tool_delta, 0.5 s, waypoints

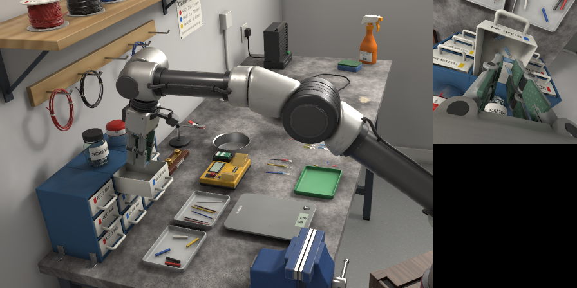R -243 607 1113, -23 97 10, -37 1 -93, 17. Camera 1737, -4 47 88, 100 8 0

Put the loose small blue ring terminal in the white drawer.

R511504553499499501483
